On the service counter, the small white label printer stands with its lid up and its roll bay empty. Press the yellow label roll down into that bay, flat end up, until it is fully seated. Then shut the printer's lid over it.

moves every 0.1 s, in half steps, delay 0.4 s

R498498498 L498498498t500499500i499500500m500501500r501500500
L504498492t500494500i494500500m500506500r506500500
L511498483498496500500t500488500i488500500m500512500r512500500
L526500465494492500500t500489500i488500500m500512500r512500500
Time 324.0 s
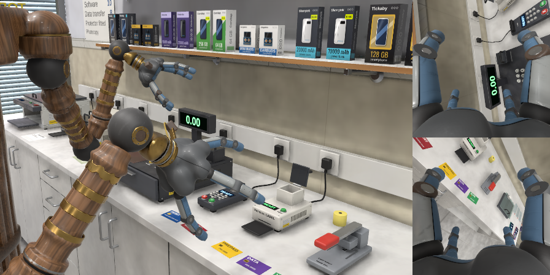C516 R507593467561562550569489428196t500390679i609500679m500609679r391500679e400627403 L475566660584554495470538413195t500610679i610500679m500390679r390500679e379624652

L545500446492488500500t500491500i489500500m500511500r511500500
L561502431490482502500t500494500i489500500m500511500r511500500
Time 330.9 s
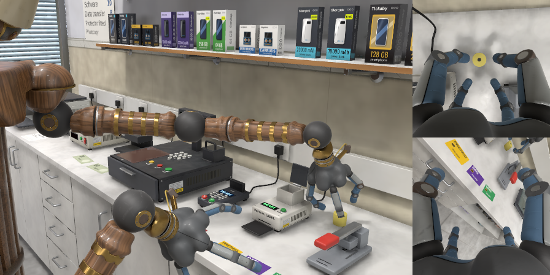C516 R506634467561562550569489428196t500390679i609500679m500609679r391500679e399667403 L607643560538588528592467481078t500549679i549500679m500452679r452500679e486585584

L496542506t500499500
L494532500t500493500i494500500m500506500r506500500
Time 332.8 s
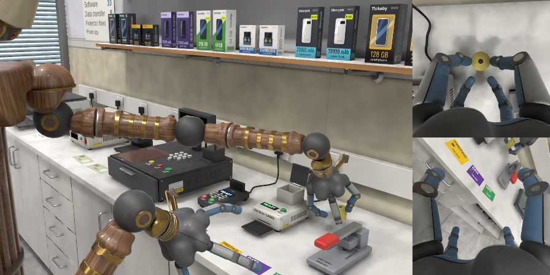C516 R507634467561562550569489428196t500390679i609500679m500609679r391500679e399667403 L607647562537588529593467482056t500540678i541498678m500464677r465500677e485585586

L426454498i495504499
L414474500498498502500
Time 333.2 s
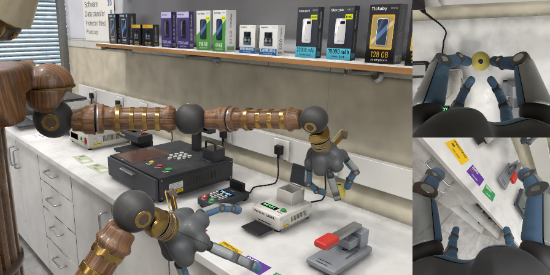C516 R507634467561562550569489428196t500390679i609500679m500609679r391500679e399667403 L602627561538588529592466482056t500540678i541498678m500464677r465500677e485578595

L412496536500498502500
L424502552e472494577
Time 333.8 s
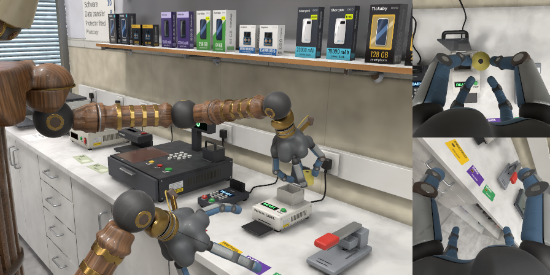C516 R506634467561562550569489428196t500390679i609500679m500609679r391500679e399667403 L574621566539587529592465483056t500540678i540498679m500464677r465500677e477581624

L498510502
hold
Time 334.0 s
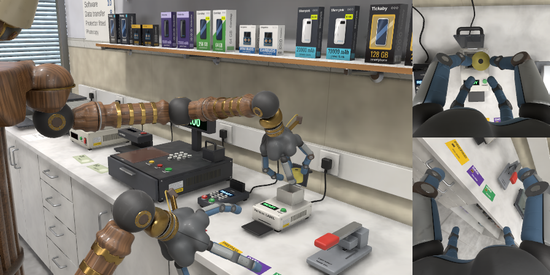C516 R506633467561562550569489428196t500390679i609500679m500609679r391500679e399667403 L569623572538588529592465483056t500540678i540498679m500464677r465500677e474582630

hold
hold
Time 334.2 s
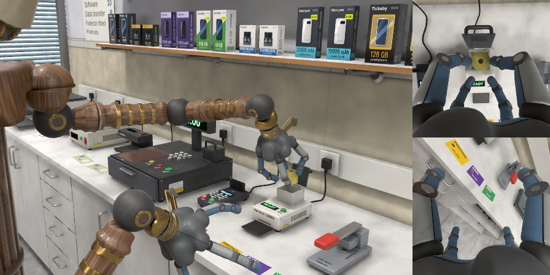C516 R507633467561562550569489428196t500390679i609500679m500609679r391500679e400667403 L567626575538588529593466483056t500540678i540498679m500464677r465500677e474583632

hold
hold
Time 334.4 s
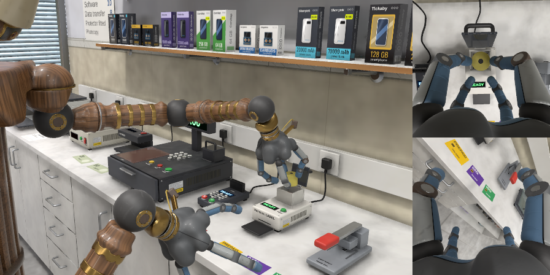C516 R507634467561562550569489428196t500390679i609500679m500609679r391500679e400667403 L568627575537588529593466483056t500540678i540498679m500464677r465500677e474584632

L496496500
hold
hold
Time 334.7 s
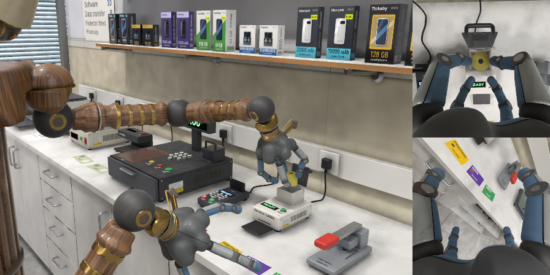C516 R507633467561562550569489428196t500390679i609500679m500609679r391500679e400667403 L567627575537588529593467484056t500540678i540498679m500464677r465500677e474584632

hold
L500510506
L500524510
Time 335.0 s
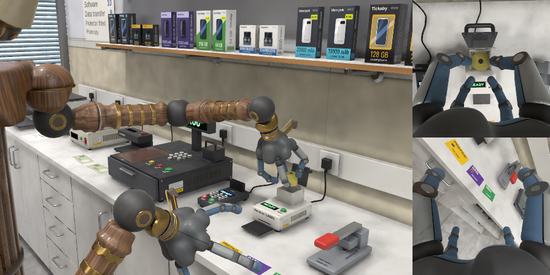C516 R507634467561562550569489428196t500390679i609500679m500609679r391500679e400667403 L567626575537588529593467484056t500540678i540498679m500464677r465500677e473583632

L498536508
L498542502
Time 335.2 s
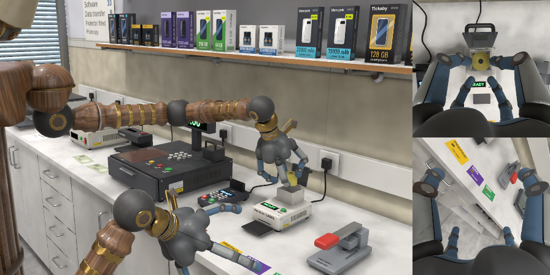C516 R507633467561562550569489428196t500390679i609500679m500609679r391500679e400667403 L567626575537588529593467484056t500540678i540498679m500464677r465500677e473583632

L498536500
L498522498t500498500i496503499
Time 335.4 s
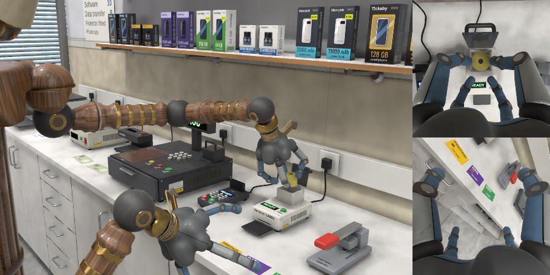C516 R507633467561562550569489428196t500390679i609500679m500609679r391500679e400667403 L568629576537588529593467484056t500540678i540498679m500464677r465500677e473585632

L496508498t500499500i499501500
Lt500501500i501500500m500499500r499500500
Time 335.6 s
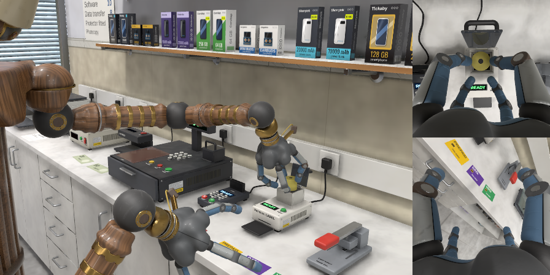C516 R507633467561562550569489428196t500390679i609500679m500609679r391500679e400667403 L568634576537588529593467484056t500540678i540498679m500464677r465500677e473587633

Li501500500m500498500r498500500
Lt500504500i504500500m500496501r495500501
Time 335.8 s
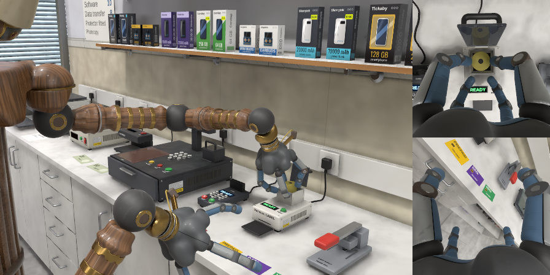C516 R507634467561562550569489428196t500390679i609500679m500609679r391500679e400667403 L568637576537588529593467484056t500540678i540498679m500464677r465500677e472589633

Lt500506500i506501500m500492501r491500501
Li505501500m500492501r492500501
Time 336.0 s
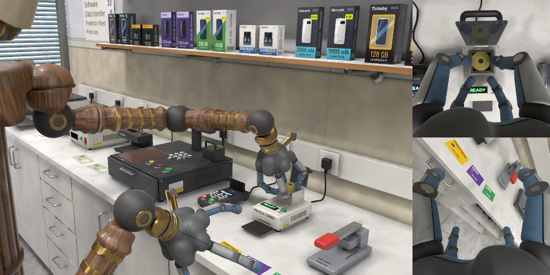C516 R507633467561562550569489428196t500390679i609500679m500609679r391500679e400667403 L568637576537588529593466484056t500540679i541498679m500464677r464500677e472589633

Lm500494501r494500501
Li501501500r497500501
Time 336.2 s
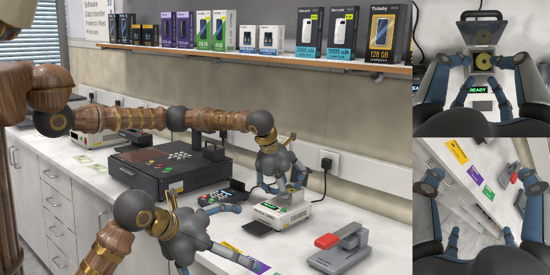C516 R507633467561562550569489428196t500390679i609500679m500609679r391500679e400667403 L568637576537588529593466484058t500541678i541498679m500463677r463500677e472589633

Lm500498501r498500501
hold
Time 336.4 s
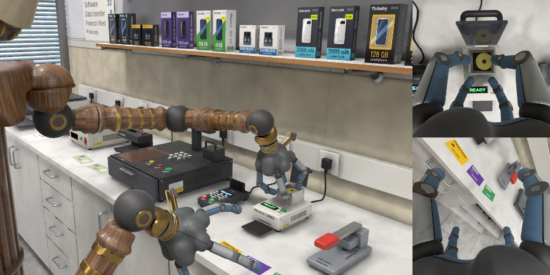C516 R507633467561562550569489428196t500390679i609500679m500609679r391500679e400667403 L568637576537588529593466484066t500545679i545499679m500458678r458500678e472589633

hold
L494490504498500502500
L489482511498500504500
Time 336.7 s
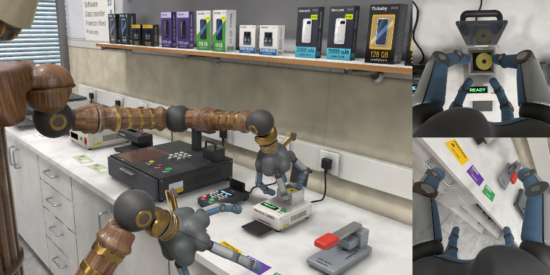C516 R507633467561562550569489428196t500390679i609500679m500609679r391500679e400667403 L568637576537588529593466484072t500546678i547500679m500454678r454500679e472589633

L477486523496500504500
L469498530494500506500
L477512523
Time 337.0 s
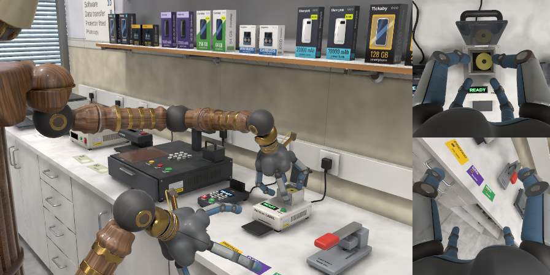C516 R507634467561562550569489428196t500390679i609500679m500609679r391500679e400667403 L567637576536589529593467484073t500546678i547500679m500454679r454500679e472589633

L490520508
L496524500
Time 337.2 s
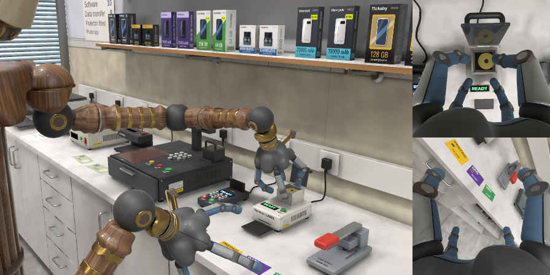C516 R507634467561562550569489428196t500390679i609500679m500609679r391500679e400667403 L566635578535589528593468484073t500546678i547500679m500454679r454500679e472588634

L498518500
L498508500
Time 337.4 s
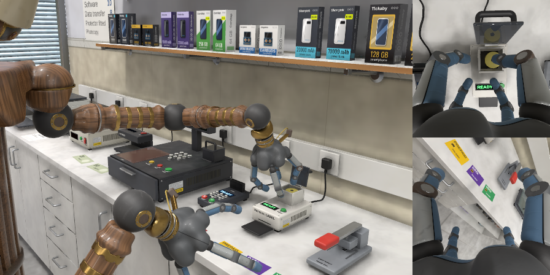C516 R507633467561562550569489428196t500390679i609500679m500609679r391500679e400667403 L563636581533590526594470484073t500546678i547500679m500454679r454500679e470589638

hold
hold
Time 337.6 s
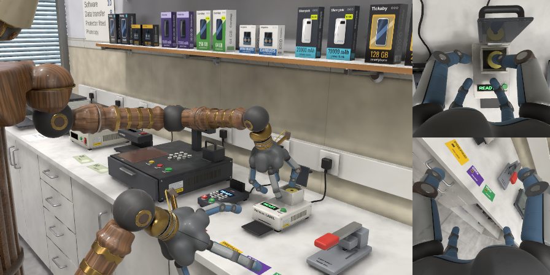C516 R507633467561562550569489428196t500390679i609500679m500609679r391500679e400667403 L562638581533591526594470484073t500546678i547500679m500454679r454500679e469590639

Lt500500501
hold
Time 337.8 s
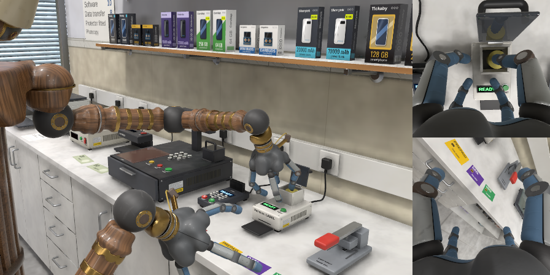C516 R507634467561562550569489428196t500390679i609500679m500609679r391500679e400667403 L562640581533591526594470484073t500546678i547500679m500454679r454500679e469591639

L496490502
L496476506
L498452506
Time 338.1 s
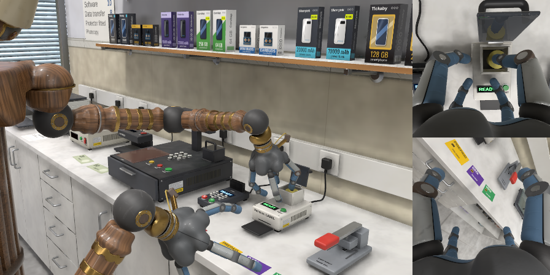C516 R507633467561562550569489428196t500390679i609500679m500609679r391500679e400667403 L562640581533590526594470484073t500547678i547500679m500454679r454500679e469592639

L500434504
L510426509
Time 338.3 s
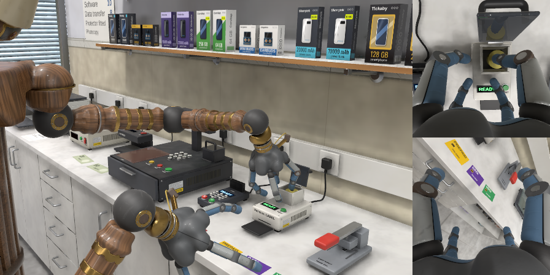C516 R507634467561562550569489428196t500390679i609500679m500609679r391500679e400667403 L562640582533591526594470484073t500547679i547500679m500454679r454500679e468591639

L525426521e508434494
L536442530e506440492
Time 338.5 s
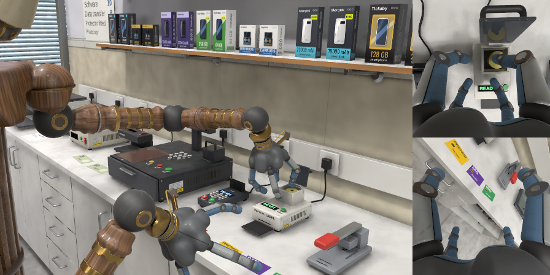C516 R507634467561562550569489428196t500390679i609500679m500609679r391500679e400667403 L562635582533591526594470484073t500547679i547500679m500454679r454500679e469589640

Re500498500 L542462536e507466488
L540488534
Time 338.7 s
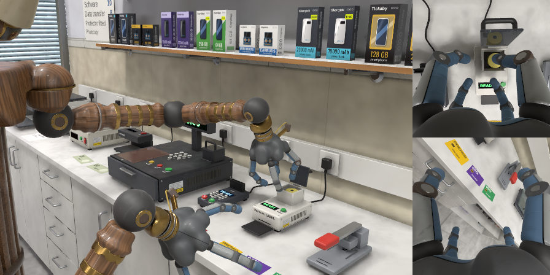C516 R507633467561562550569489428196t500390679i609500679m500609679r391500679e400667403 L563629583533591526594470484073t500547679i547500679m500454679r454500679e469586639

L531508528
L515528517
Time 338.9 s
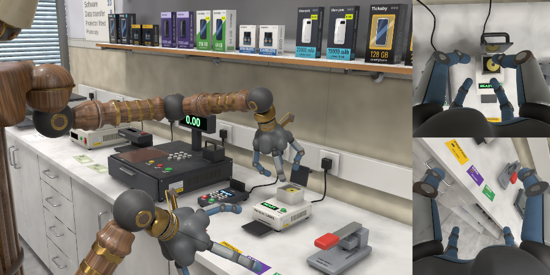C516 R507633467561562550569489428196t500390679i609500679m500609679r391500679e400667403 L566621586533591527594470484073t500547679i547500679m500454679r454500679e470579639

L502534504
L486522491502500498500
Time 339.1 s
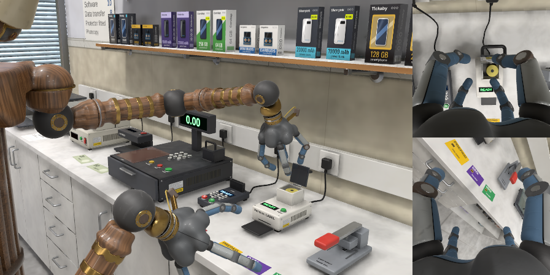C516 R507633467561562550569489428196t500390679i609500679m500609679r391500679e400667403 L571618589533591526594471485073t500547679i547500679m500454679r454500679e470575638

L475506481502500496500
L469496478504500494500
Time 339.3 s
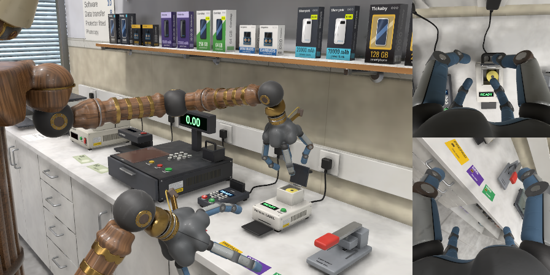C516 R507634467561562550569489428196t500390679i609500679m500609679r391500679e399667403 L575622592532591526594471485073t500547679i547500679m500454679r454500679e470576637

L465498474504500494500t500500499
L462504470504500496500
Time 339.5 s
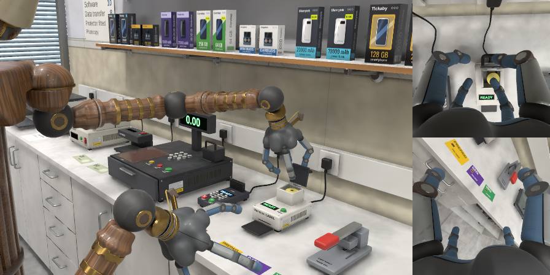C516 R507634467561562550569489428196t500390679i609500679m500609679r391500679e400667403 L574625592533591527594470484073t500547679i547500679m500454679r454500679e470578638

L460512470506500496500
L462520470506500494500
